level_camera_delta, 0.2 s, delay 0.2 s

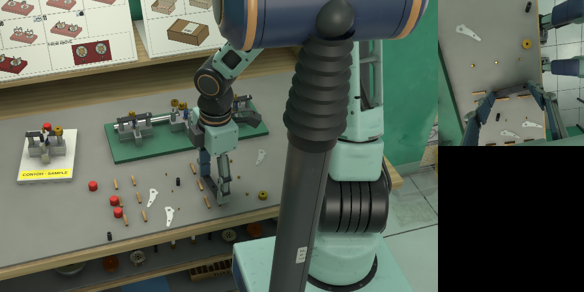R 11 941 940, 0 100 0, 43 0 -90, 81. Camera 979, 2 66 75, 100 -2 0

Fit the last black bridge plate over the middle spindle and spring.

R483448553499458500494
